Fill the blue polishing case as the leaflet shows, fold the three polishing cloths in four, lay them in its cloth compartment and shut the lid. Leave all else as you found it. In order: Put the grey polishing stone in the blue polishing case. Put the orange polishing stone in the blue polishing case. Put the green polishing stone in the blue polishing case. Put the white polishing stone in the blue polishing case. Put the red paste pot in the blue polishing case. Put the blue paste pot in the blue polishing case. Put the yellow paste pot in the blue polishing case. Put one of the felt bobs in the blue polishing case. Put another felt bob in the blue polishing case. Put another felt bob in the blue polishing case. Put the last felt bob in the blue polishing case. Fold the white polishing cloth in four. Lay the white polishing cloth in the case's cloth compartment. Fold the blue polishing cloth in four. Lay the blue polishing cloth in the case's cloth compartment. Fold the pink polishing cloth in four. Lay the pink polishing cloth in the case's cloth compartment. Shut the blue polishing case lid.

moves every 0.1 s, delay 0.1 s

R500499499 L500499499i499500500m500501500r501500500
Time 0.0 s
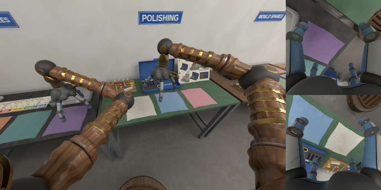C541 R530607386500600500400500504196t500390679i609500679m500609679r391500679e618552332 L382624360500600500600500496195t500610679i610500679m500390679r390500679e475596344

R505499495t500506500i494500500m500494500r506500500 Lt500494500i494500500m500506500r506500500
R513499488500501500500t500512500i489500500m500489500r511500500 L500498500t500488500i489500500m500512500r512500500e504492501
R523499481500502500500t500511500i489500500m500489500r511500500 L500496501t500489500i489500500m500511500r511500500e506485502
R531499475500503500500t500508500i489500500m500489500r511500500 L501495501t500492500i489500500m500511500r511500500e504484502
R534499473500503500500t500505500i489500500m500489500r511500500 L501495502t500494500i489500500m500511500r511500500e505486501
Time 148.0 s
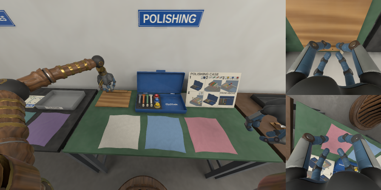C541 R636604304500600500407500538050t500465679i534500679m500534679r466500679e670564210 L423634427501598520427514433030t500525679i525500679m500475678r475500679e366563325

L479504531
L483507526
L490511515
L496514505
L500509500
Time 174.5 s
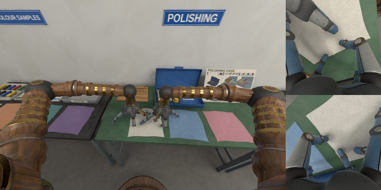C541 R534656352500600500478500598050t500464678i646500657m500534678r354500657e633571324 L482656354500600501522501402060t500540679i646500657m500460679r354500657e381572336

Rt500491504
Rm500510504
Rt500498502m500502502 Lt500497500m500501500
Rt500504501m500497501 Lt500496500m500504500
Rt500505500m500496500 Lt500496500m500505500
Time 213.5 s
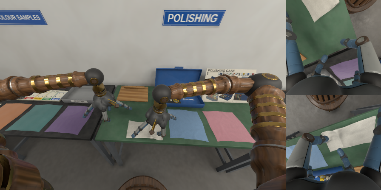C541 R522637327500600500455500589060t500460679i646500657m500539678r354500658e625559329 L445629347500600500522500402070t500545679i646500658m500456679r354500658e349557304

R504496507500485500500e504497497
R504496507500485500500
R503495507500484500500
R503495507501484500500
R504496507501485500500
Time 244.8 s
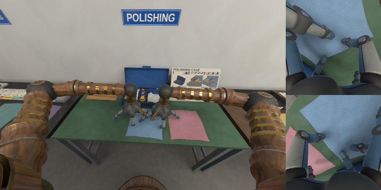C541 R532656352500600500490500600078t500452679i646500658m500549679r354500658e632580323 L483656357500600500510500400077t500549679i646500658m500452679r354500658e382573336

R500502498 L500502499
R500502499 Lm500499500
Rt500499501
hold
Rt500498501m500500501
hold
L499502499500499500500m501499501
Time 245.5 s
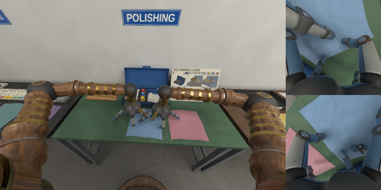C541 R532656352500600500490500600077t500452679i646500658m500548679r354500658e632580323 L483656357500600500510500400078t500549679i646500658m500451678r354500658e382573337

hold
Rm500501501 L500502499
Rt500502500m500498500 Lt500498500m500501501
Rt500504500m500495500 Lt500495500m500504500
Rt500505500
Rt500504500m500495500 Lt500496500m500504500
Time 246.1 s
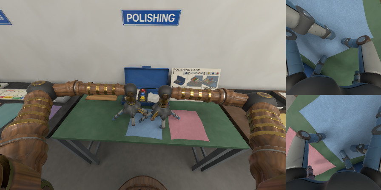C541 R532656352500600500490500600071t500455679i646500658m500545679r354500658e632580323 L483656357500600500511500401072t500545679i646500658m500453678r354500658e382573337

Rt500504500m500496500 Lt500496500m500504500
Rt500504500m500496500 Lt500496501
Rm500496500 Lt500496501m500503501
Rt500503501m500496501 Lt500496500m500503501
Rt500503501m500496501 Lt500495500m500504501
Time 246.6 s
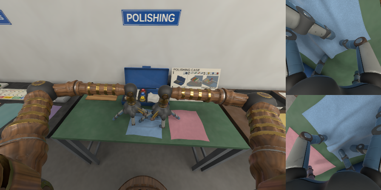C541 R532656352500600500490500600059t500461678i646500658m500539678r354500658e632580323 L483656357500600500510500401061t500539679i646500658m500458678r354500658e382573337

Rt500504501m500496501 Lt500495500m500504500
Rt500505500m500495500 Lt500496500m500504500
Rt500505500m500495500 Lt500496500m500504500
Rt500505500m500495500 Lt500496501m500504501
Rt500504500m500496500 Lt500496501
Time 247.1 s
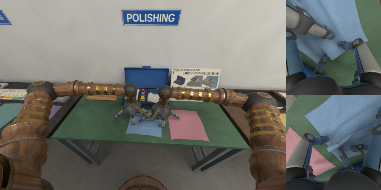C541 R532656352500600500490500600044t500468678i646500658m500532679r354500658e632580323 L483656357500600500510500401046t500531678i646500658m500465678r354500658e382573337

Rt500504500m500496500 Lt500496501m500504501
Rt500504500m500496500 Lt500495500m500504500
Rt500503501m500496501 Lt500495500m500505500
Rt500503501m500496501 Lt500495500m500504500
Rt500503501m500496501 Lt500496500m500504500
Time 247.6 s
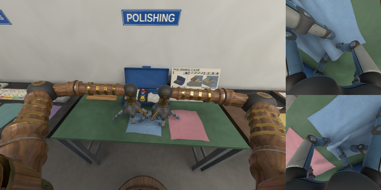C541 R532656352500600500490500600030t500475678i646500658m500525679r354500658e632580323 L483656357500600500510500401031t500522678i646500658m500472678r354500658e382573337

Rt500504500m500495500 Lt500496501m500504501
Rt500504500m500495500 Lt500496501
Rt500504500m500495500 Lt500496501m500503501
Rt500503501m500496501 Lt500496500m500504500
Rt500503501m500496501 Lt500495500m500504500
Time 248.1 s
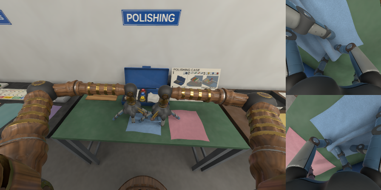C541 R532656352500600500490500600015t500483678i646500658m500517678r354500658e632580323 L483656357500600500510500401016t500514679i646500658m500478679r354500658e382573337

Rt500503501m500496500 Lt500496500m500504500
Rt500504500m500495500 Lt500496501m500504501
Rt500504500m500495500 Lt500496501m500503501
Rt500504500m500495500 Lt500496501m500504501
Rt500504501m500495501 Lt500495501m500504500
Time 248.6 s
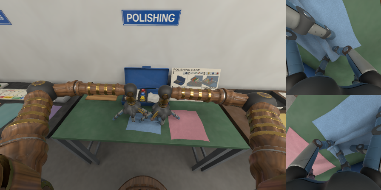C541 R532656352500600500490500600001t500489679i646500658m500509679r354500658e632580323 L483656357500600500510500401001t500506679i646500658m500485679r354500658e382573337

Rt500501500m500497500 Lt500496501m500505500
Rt500509495i497500502m500487492r502500501 Lt500494496m500508496r501500501
Rt500517489i492500506m500475483r505500504 Lt500486492i497500503m500520488r506500505
Rt500523486i492500506m500468477r508500506 Lt500477487i493500506m500530480r508500506
Ri492500506r508500506 Lt500475486i492500506m500532478r508500506
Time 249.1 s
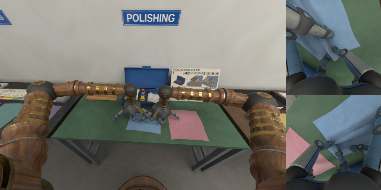C541 R532656352500600500490500600000t500490679i639500662m500508679r359500661e632580324 L483656357500600500510500401000t500504681i643500660m500485680r359500662e382573337

Ri492500506r508500506 Li492500506r508500506
Ri492500505r508500505 Lt500477485i492500506r508500505
Ri492500505r508500505 Li492500505r508500505
Ri492500505r508500505 Li492500505r508500505
Ri493500504r508500505 Li492500505r507500504
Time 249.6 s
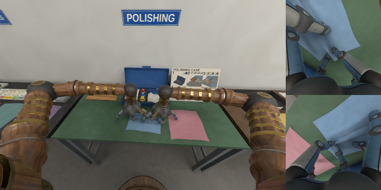C541 R532656352500600500490500600000t500490679i629500670m500508680r370500669e632580324 L483656357500600500510500401000t500503680i631500669m500485680r370500669e382573337

Ri493500504r508500504 Li492500505r507500504
Ri493500504r508500504 Li491500505r507500504
Ri494500503r507500504 Lr506500503
Ri494500503 Li496500502r506500503
Rr504500502 L499503500i497500501r505500503
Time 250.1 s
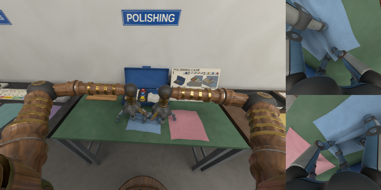C541 R532656352500600500490500600000t500490679i618500675m500508680r382500676e632580324 L483656357500600500510500401000t500503680i619500676m500485680r380500675e382573337

R500499499 L499500500i497500501
R500495499 L499495500i497500501
R500489499 L500489500
R500483499 L500484498
R500481499 L500483498e501489501
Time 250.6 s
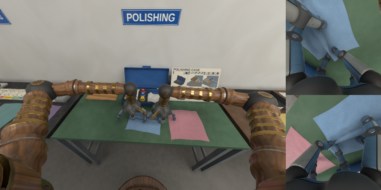C541 R532651351500600500490500600000t500490680i615500677m500508680r385500677e632578323 L483652356500600500511500401000t500503680i616500677m500485680r384500677e381571336

R500482499 L500483499e500489501
R499483500e500495501 L501483499e501492500
R499483500e498490502 L501484500500501500500e500492500
R499483500 L500484500
R499482500 L500483500
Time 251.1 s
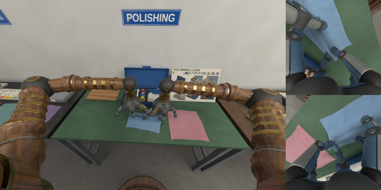C541 R532642352500600500490500600000t500490680i615500677m500508680r385500677e632572324 L483642357500600500510500400000t500503680i616500677m500485680r384500677e381565336

R500484500 L500483499
R500483501 L500484500
R500483502 L500484501
R500483502 L501483501
R500483502 L501484501e503491501
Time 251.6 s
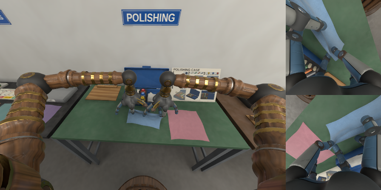C541 R532633353500600500490500600000t500490680i615500677m500508680r385500677e632567324 L483634357500600500510500400000t500503680i616500677m500485680r384500677e381560336

R500483502 L500484501e501491500
R500484504 L500484502e501492500
R500485506500499500500 L500484503e501492500
R500486509500498500500 L500485505500498500500
R500489511500497500500e495491503 L500487508500497500500
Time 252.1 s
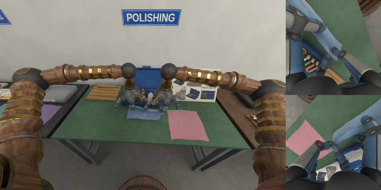C541 R532624356500600500489500599000t500490680i615500677m500508680r385500677e631563325 L483625359500600500510500401000t500503680i616500677m500485680r384500677e382555335

R501492512500497500500e495493503 L501489509500497500500
R501493511501497499500e496497503 L501491509500497500500
R501495508501498500500 L500494508500497500500
R500496505500498500500 L500496505
R500497502 L500498502
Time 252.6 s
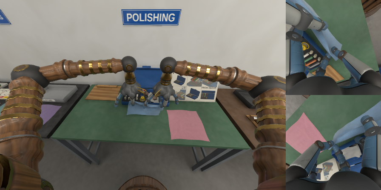C541 R533621362500600500484500599000t500490679i615500677m500508680r385500677e629560325 L484621364500600500516500401000t500503680i616500677m500485680r384500677e383553336

hold
hold
hold
hold
hold
